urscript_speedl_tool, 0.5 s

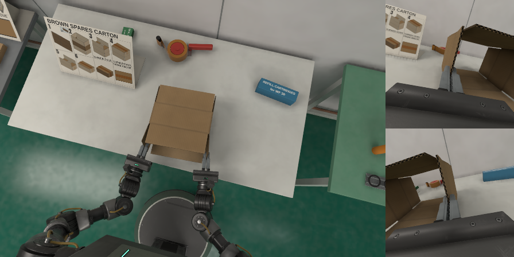R 61 1138 129, 7 4 100, 100 2 -7, 3. L -215 1140 182, 31 3 95, 95 -1 -31, 3. Base. Camera 1271, 0 98 22, 100 0 0

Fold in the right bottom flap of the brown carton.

speedl(in_tool([0.087, 0.017, 0.010, 0.28, -0.31, 0.10]), a=5) # right
rq_move(255) # right
speedl(in_tool([0.089, -0.025, 0.014, -0.31, -0.32, -0.10]), a=5) # left
rq_move(252) # left
set_base([0.000, 0.000, 0.000])
